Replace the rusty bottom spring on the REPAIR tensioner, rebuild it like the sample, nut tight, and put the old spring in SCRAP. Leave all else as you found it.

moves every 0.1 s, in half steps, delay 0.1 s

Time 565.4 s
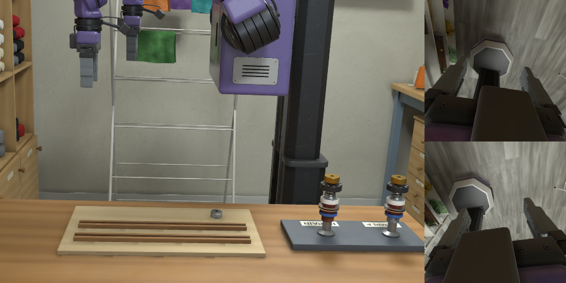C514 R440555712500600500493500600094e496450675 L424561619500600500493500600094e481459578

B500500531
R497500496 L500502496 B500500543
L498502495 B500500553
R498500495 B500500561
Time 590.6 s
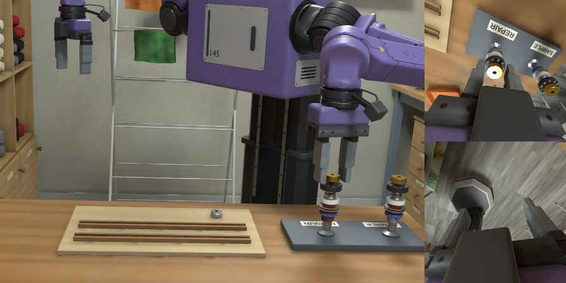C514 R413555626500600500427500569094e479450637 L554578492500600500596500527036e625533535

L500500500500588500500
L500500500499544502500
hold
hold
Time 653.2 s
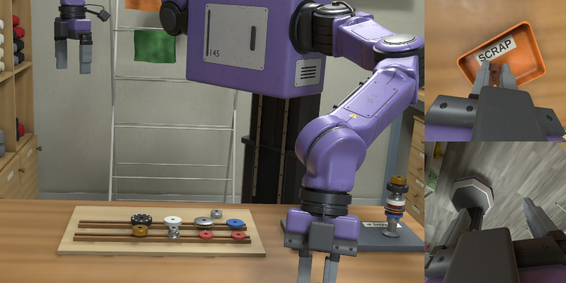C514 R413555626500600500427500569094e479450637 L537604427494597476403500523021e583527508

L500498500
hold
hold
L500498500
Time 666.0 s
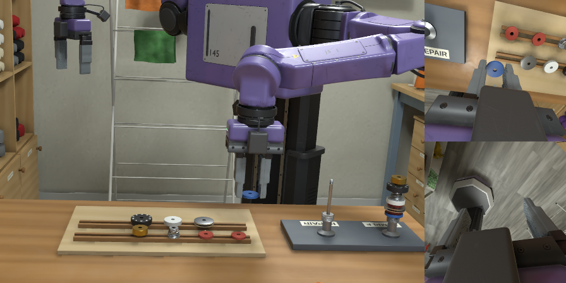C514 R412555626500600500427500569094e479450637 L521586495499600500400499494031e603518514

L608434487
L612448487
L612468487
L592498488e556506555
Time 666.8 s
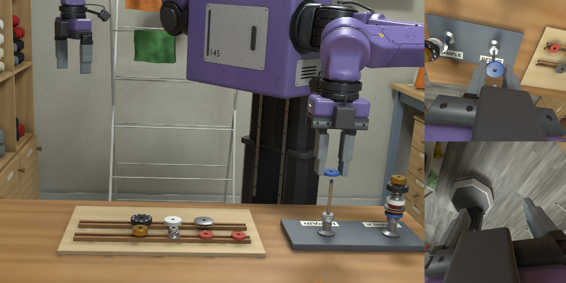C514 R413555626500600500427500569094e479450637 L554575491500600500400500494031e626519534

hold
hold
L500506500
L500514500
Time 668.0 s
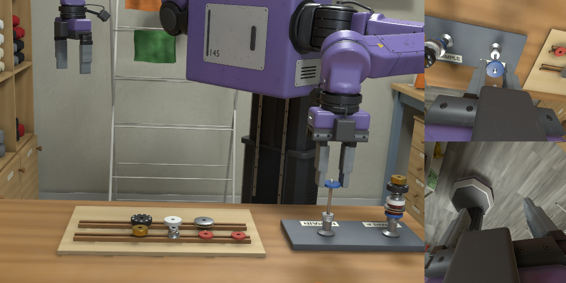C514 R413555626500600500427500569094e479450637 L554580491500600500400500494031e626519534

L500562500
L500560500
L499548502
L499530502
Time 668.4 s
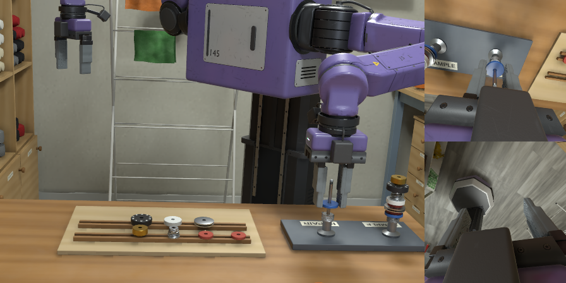C514 R413555626500600500427500569094e479450637 L554590491500600500400500494031e626520533

L499514502
hold
hold
hold
L500500500500500500517
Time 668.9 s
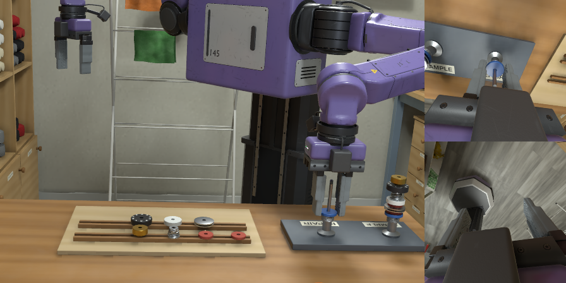C514 R413555626500600500427500569094e479450637 L554593491500600500400500494031e625520532

hold
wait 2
L500498500
L500496500
L500478500
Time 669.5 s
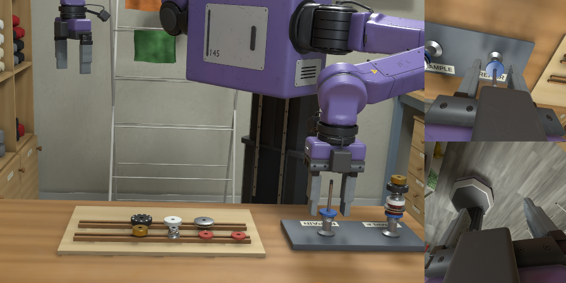C514 R413555626500600500427500569094e479450637 L554593491500600500400500494048e625520532

L500450500
L500420500
L500398500
L484410497
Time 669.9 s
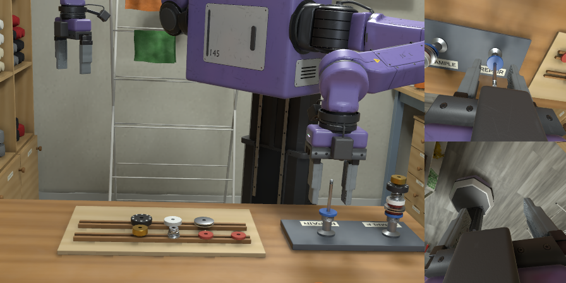C514 R413555626500600500427500569094e479450637 L554586491500600500400500494048e626520534

L453444491
L420492482
L398532476
L390556475
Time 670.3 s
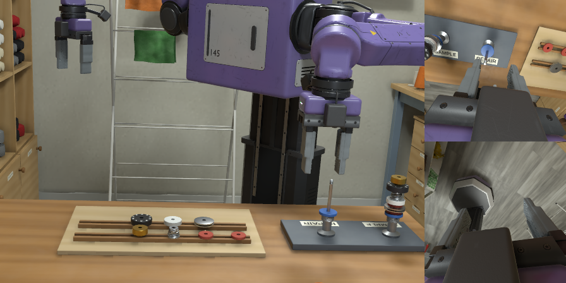C514 R413555626500600500427500569094e479450637 L550574490500600500400500494048e622519529

L388566474
L389568477
Re499500502 L391568477e398516445
L409568482
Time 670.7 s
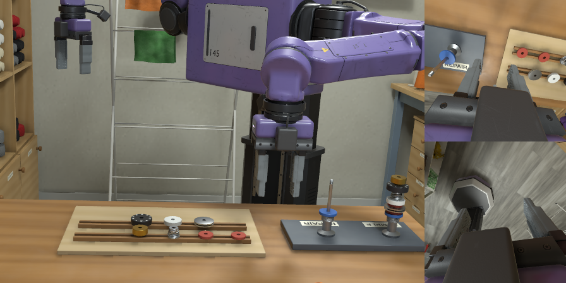C514 R413555626500600500427500569094e479450637 L528585485501600501400501494048e605518515

L438570486
L468556492
L488532497
hold
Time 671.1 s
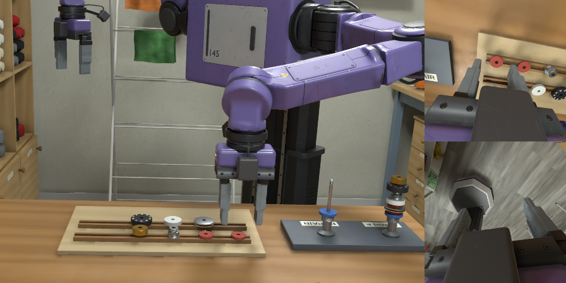C514 R412555626500600500427500569094e479450637 L515597482501600500400501494048e591521509

L500502500
hold
hold
L500516500
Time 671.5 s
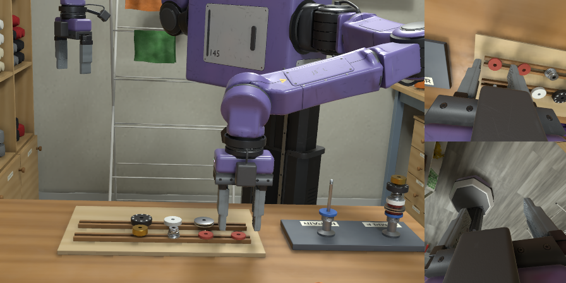C514 R413555626500600500427500569094e479450637 L514598482500600500400500494048e591522509

L502528501
L501526503
hold
hold
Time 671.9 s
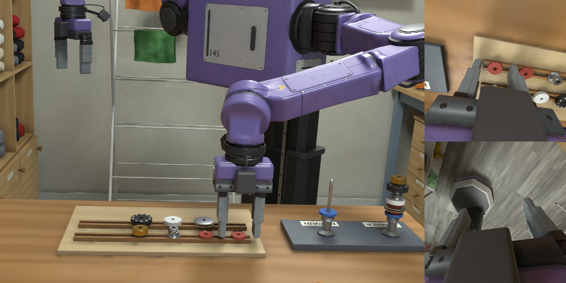C514 R413555626500600500427500569094e479450637 L514602482500600500400500494048e590522509

L500500500
hold
L500500500500500500460
L500500500500500500460
L500500500500500500460
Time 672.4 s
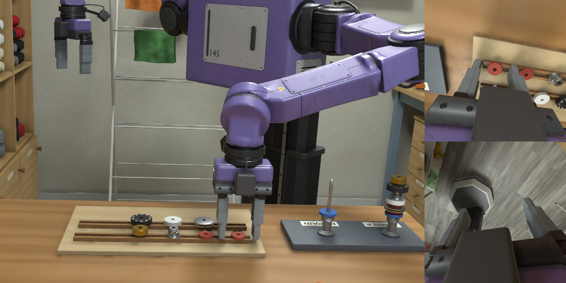C514 R413555626500600500427500569094e479450637 L514602482500600500400500494044e590523509

L500500500500500500490
L500496500500500500490
L502474501500500500490
L506446501
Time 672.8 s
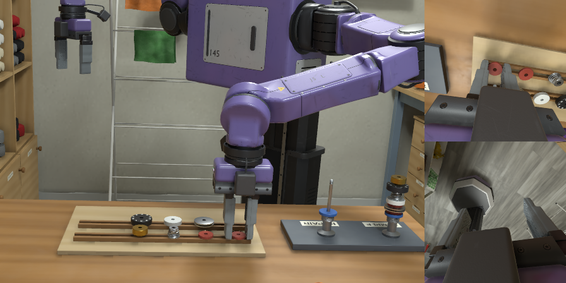C514 R413555626500600500427500569094e479450637 L514602482500600500400500494025e590523509

L526420506
L552410511
L577412519
L595422523
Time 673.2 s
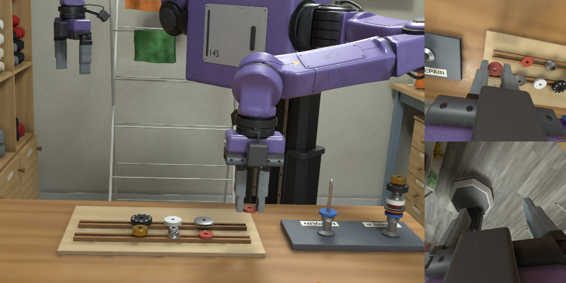C514 R412555626500600500427500569094e479450637 L520588484499600499400499494025e596519511

L603428524
L606434524
L610448525
L610468525
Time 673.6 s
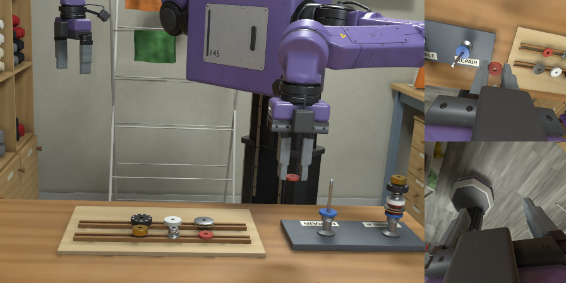C514 R413555626500600500427500569094e479450637 L538575488499600499400499494025e613517521

L592498521e563510563
L564520515
L532524506
hold
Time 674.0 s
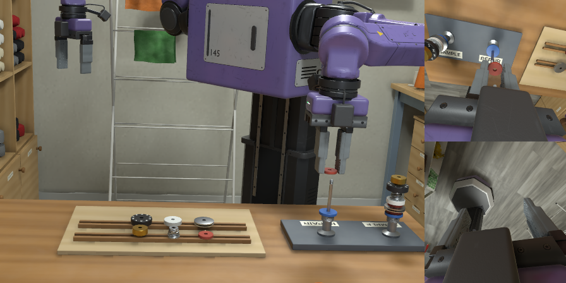C514 R413555626500600500427500569094e479450637 L554575491499600500400499494025e626519533

hold
hold
hold
L502508501
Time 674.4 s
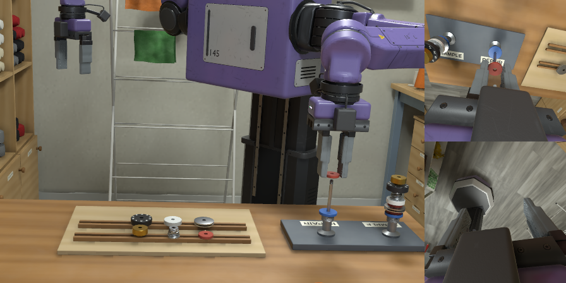C514 R412555626500600500427500569094e479450637 L554576491500600500400500494025e627520534

L500516500
L500522500
L500522500
L500516500
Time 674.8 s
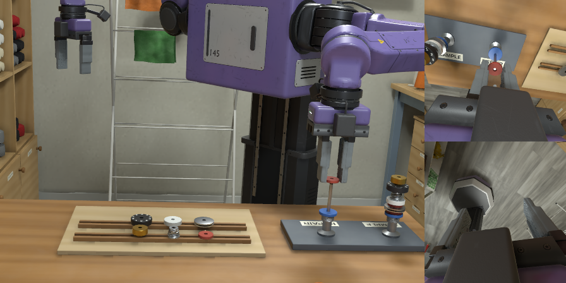C514 R413555626500600500427500569094e479450637 L554578491500600500400500494025e627520534

hold
hold
hold
L500520500
L500540500
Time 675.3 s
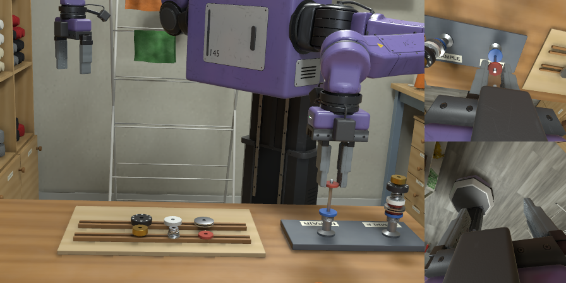C514 R413555626500600500427500569094e479450637 L554580491500600500400500494025e626520534

L500556500
L500554500
L500542500
L501528503
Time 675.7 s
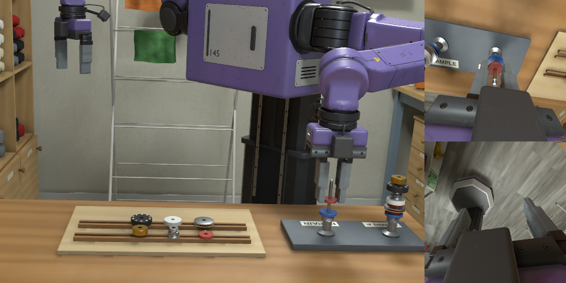C514 R413555626500600500427500569094e479450637 L554588491500600500400500494025e626520533

L502514501
hold
L500500500
hold
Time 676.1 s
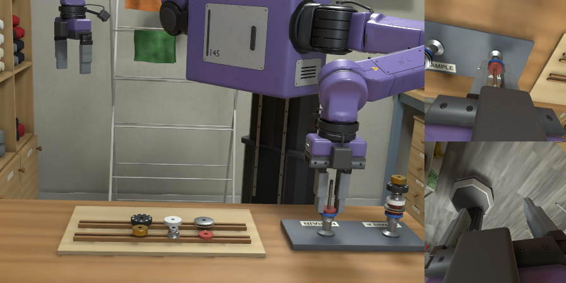C514 R413555626500600500427500569094e479450637 L554592491500600500400500494025e626520533

hold
L500500500500500500523
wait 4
L500498500
L500480500
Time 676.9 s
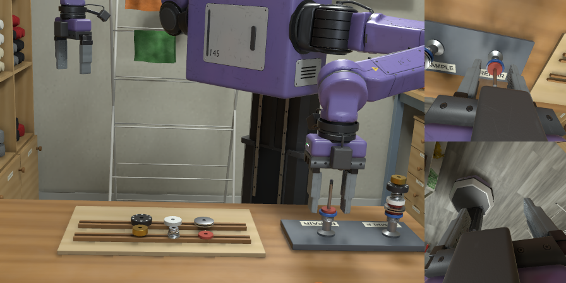C514 R413555626500600500427500569094e479450637 L554592491500600500400500494048e626520533

L500452500
L500424500
L500404500
L481414502
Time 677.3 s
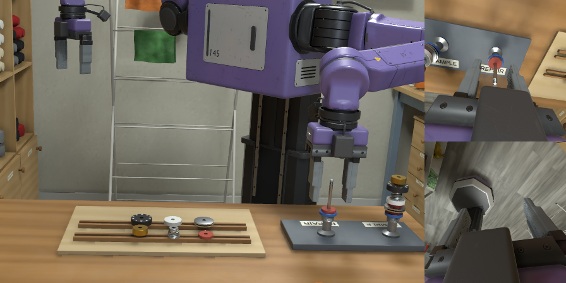C514 R413555626500600500427500569094e479450637 L554587491500600500400500494048e626520534

L449442505
L413482506
L391518506
L379540507
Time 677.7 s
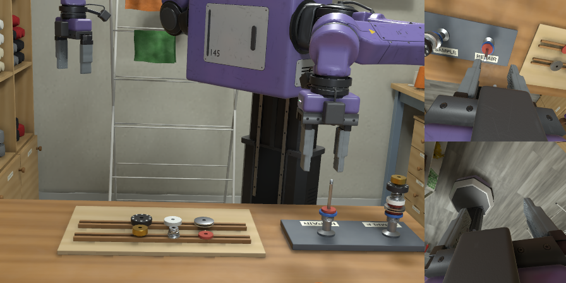C514 R413555626500600500427500569094e479450637 L547573492500600500400500494048e622519529

L379550509
L378552511
L378552511e391506440
Re502502501 L379554509e388514452
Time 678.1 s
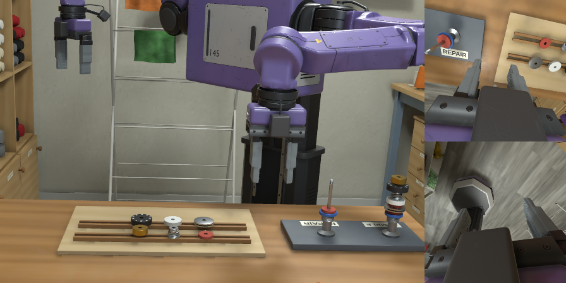C514 R413555626500600500427500569094e479450637 L525581493501600500400501494048e605517516

L379554507e388516461
L397556507e400520473
L430562507
L465552503
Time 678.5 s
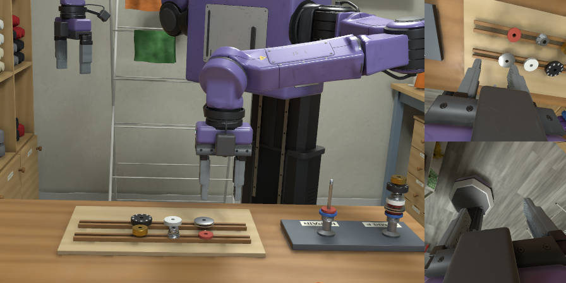C514 R412555626500600500427500569094e479450637 L506589495501600500400501494048e585519508

L488532501
L498512499
hold
hold
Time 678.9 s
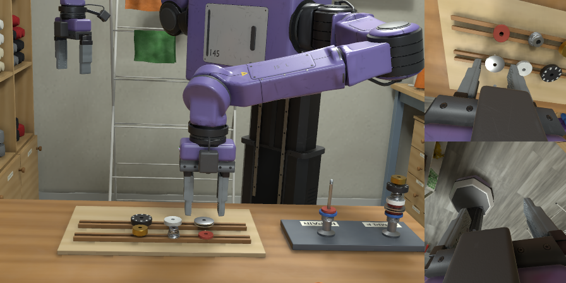C514 R413555626500600500427500569094e479450637 L499597495500600500400500494048e580522507

hold
L500518500
L500534500
L500532500
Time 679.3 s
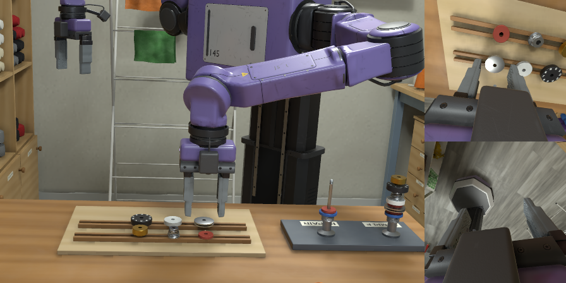C514 R412555626500600500427500569094e479450637 L499598495500600500400500494048e580522507

L500516500
hold
hold
hold
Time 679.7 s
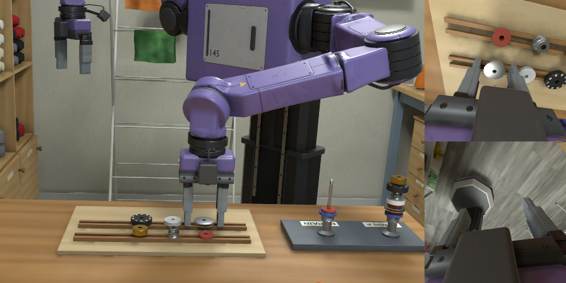C514 R412555626500600500427500569094e479450637 L499602495500600500400500494048e579523507

L500500500500500500460
L500500500500500500460
L500500500500500500460
L500500500500500500490
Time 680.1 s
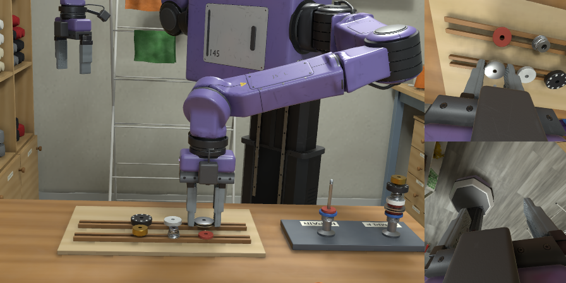C514 R413555626500600500427500569094e479450637 L500602495500600500400500494036e579523507

L500494500500500500490
L502472501500500500490
L507446499
L532424497e541476506
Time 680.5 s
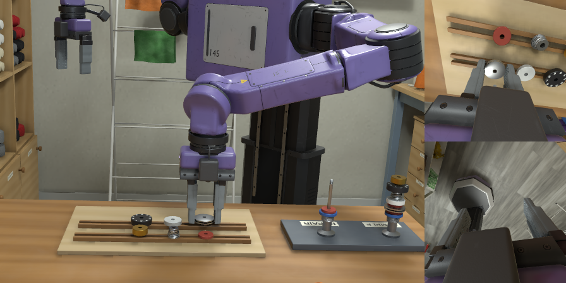C514 R412555626500600500427500569094e479450637 L500600495500600500400500494035e579523507

L562418496e567478514
L591426494e595482525
L608436491e604488533
L617446491
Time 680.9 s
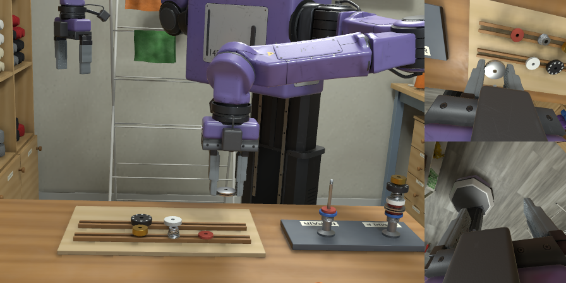C514 R412555626500600500427500569094e479450637 L511586494499600500400499494035e591518509

L617448491
L619448492
L619450492
L621462491
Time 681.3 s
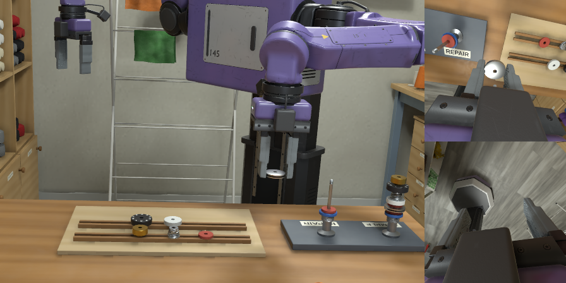C514 R412555626500600500427500569094e479450637 L532576493499600500400499494035e610517518

L619478492
L596504492
L566522496
L532524497
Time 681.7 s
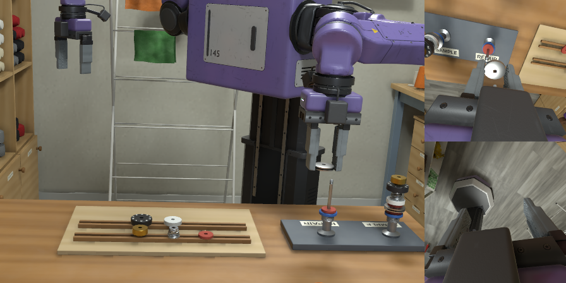C514 R413555626500600500427500569094e479450637 L552573492499600500400499494035e624519531

L512514499
hold
hold
hold
L500506500
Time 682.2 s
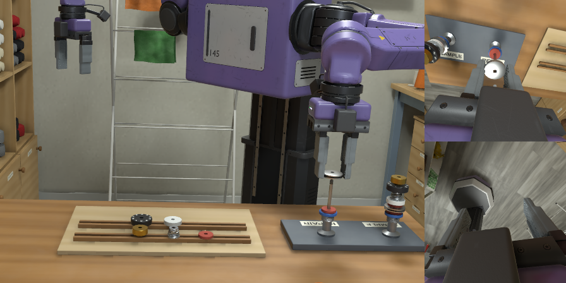C514 R412555626500600500427500569094e479450637 L554576491500600500400500494035e627520534

L499514502
L499524502
L500526500
L500520500
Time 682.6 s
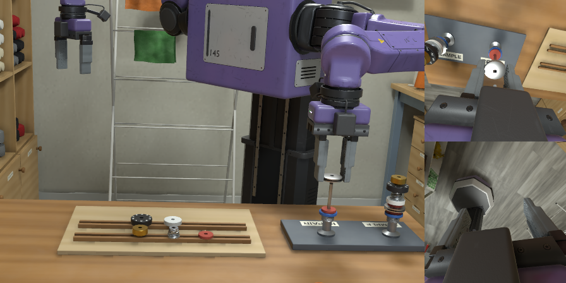C514 R413555626500600500427500569094e479450637 L554578491500600500400500494035e627520534

L500510500
hold
hold
L500516500
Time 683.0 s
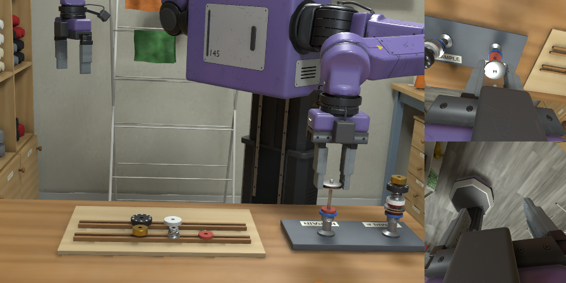C514 R413555626500600500427500569094e479450637 L554581491500600500400500494035e626520534

L500532500
L500544500
L500544500
L500536500
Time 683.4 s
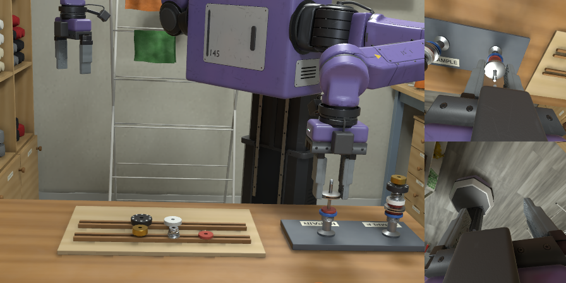C514 R413555626500600500427500569094e479450637 L554586491500600500400500494035e626520533

L500524500
L499512502
hold
hold
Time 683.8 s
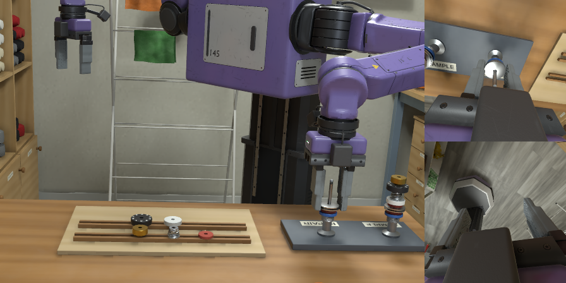C514 R413555626500600500427500569094e479450637 L554591491500600500400500494035e626520533

L500500500
hold
L500500500500500500513
hold
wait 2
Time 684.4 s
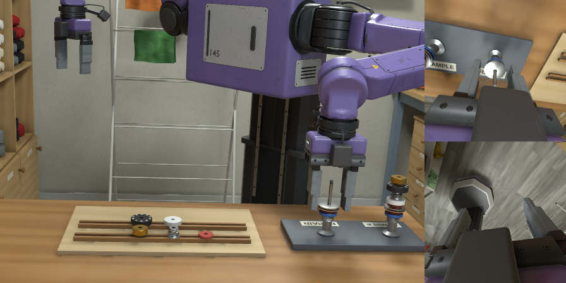C514 R413555626500600500427500569094e479450637 L554591491500600500400500494048e626520533

L500498500
hold
L500492500
L500470500
L500442500
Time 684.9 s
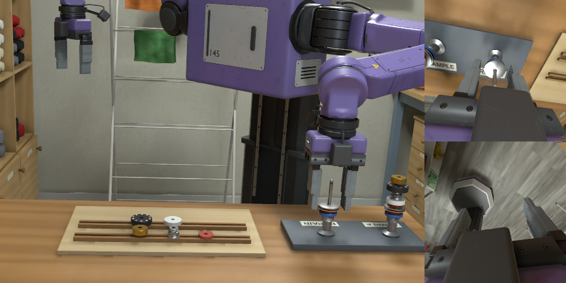C514 R413555626500600500427500569094e479450637 L554590491500600500400500494048e626520533

L500418500
L496410500
L467432495
L433464488
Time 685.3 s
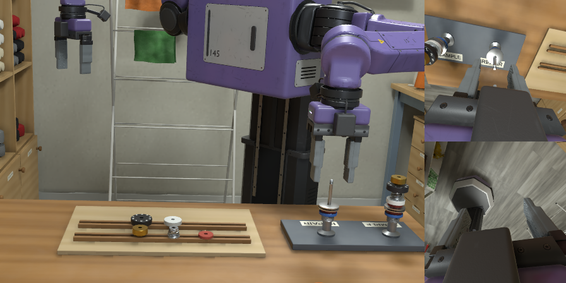C514 R413555626500600500427500569094e479450637 L554576491500600500400500494048e627520534

L402504483
L386532479
L381550479
L380554479
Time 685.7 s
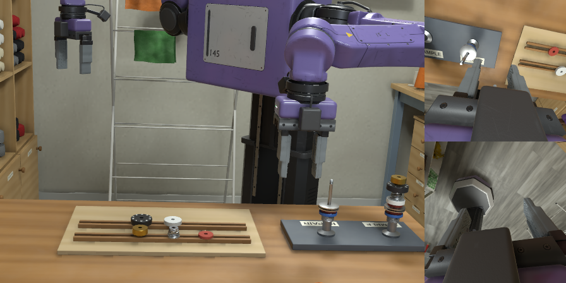C514 R412555626500600500427500569094e479450637 L537577488500600500400500494048e616518523

L380554479e390504437
L379554480e386510446
L381556479e385516459
L388556480e390518470
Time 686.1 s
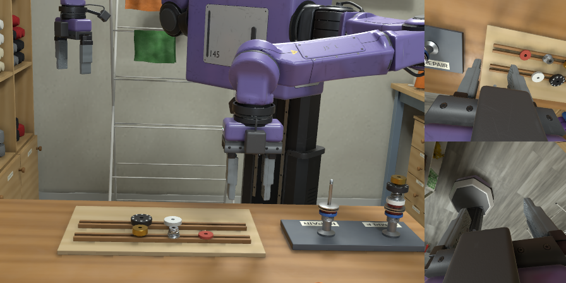C514 R413555626500600500427500569094e479450637 L515586484501600501400501494048e596518511

L416560485e414522481
L449560491e444524491
L478544496
hold
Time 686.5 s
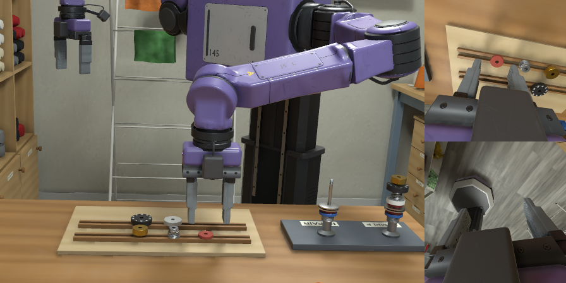C514 R412555626500600500427500569094e479450637 L501597482501600501400501494048e579521507

hold
hold
hold
L500516500
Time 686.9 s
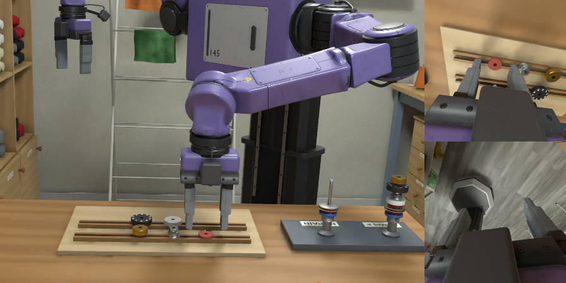C514 R413555626500600500427500569094e479450637 L500598482500600500400500494048e578522507

L500528500
L502528501
hold
hold
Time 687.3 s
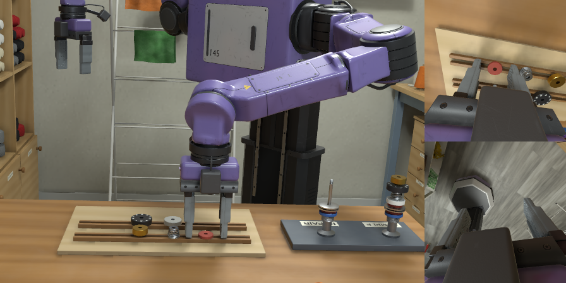C514 R413555626500600500427500569094e479450637 L500602482500600500400500494048e577523507

hold
L500500500500500500460
L500500500500500500460
L500500500500500500460
hold
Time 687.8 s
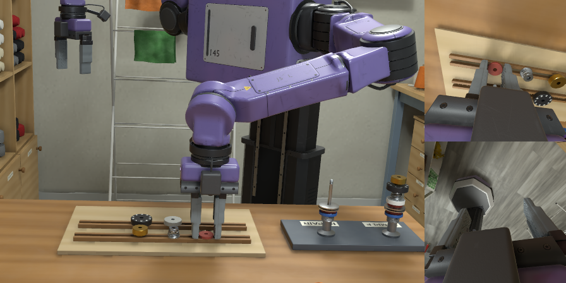C514 R413555626500600500427500569094e479450637 L500602482500600500400500494025e577523507

L500494500
L500472500
L506446501
L531426506
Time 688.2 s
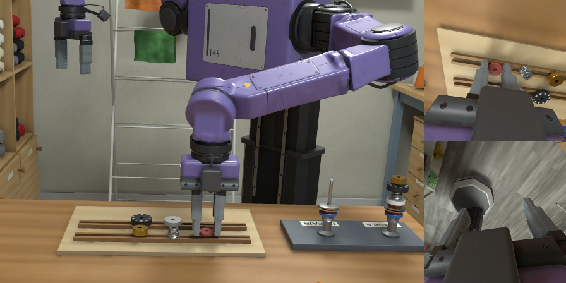C514 R412555626500600500427500569094e479450637 L501600482500600500400500494025e577523507

L561418511e570472511
L590426516e595482523
L606438519
L614446521
